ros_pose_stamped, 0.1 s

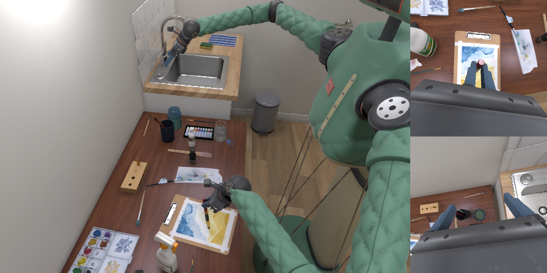R 810 -580 436, 61 -5 -79, -8 -100 0, 109. L 604 185 192, 51 -26 -82, -45 -89 1, 12. Base. Camera 635 842 1130, -2 -75 -66, -100 1 2
right_pose: {position: {x: 0.8099, y: -0.5798, z: 0.4356}, orientation: {x: 0.945, y: -0.040, z: 0.325, w: 0.014}}
right_gripper: {position: 0.1087}
left_pose: {position: {x: 0.6037, y: 0.1847, z: 0.1918}, orientation: {x: 0.928, y: -0.218, z: 0.292, w: 0.073}}
left_gripper: {position: 0.0120}
base: {forward: 0.0000, left: 0.0000, turn_left: 0.000}

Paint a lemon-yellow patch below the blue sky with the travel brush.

right_pose: {position: {x: 0.8093, y: -0.5799, z: 0.4361}, orientation: {x: 0.945, y: -0.040, z: 0.325, w: 0.014}}
left_pose: {position: {x: 0.6034, y: 0.1849, z: 0.1924}, orientation: {x: 0.928, y: -0.218, z: 0.292, w: 0.073}}
left_gripper: {position: 0.0002}
base: {forward: -0.0001, left: 0.0000, turn_left: 0.000}
